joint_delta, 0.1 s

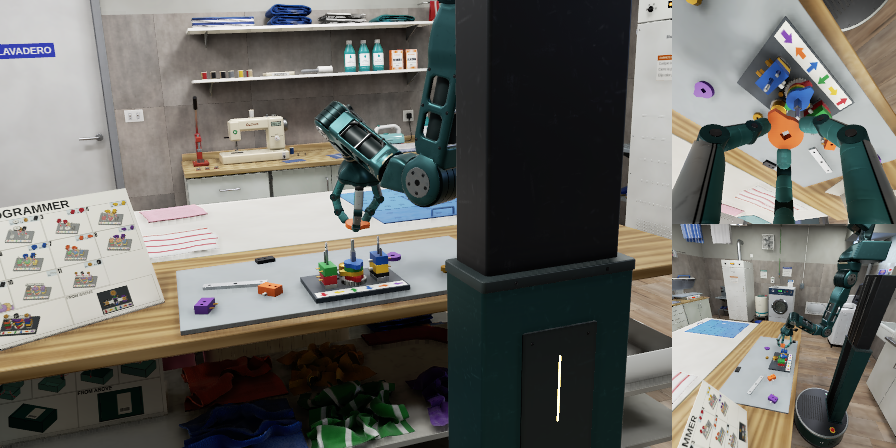R joints -28 7 113 -45 -111 -92, 429 94 166, 21 6 -98, -24 97 0, 37, tips 0 -26 151, 25 14 152, -22 13 151. Torso joints 834. Base. Camera -816 482 473, 94 -26 -23, -28 -96 -5

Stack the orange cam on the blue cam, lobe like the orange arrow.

R492522468512517370485t500514494i478486489m520491491 B500500500
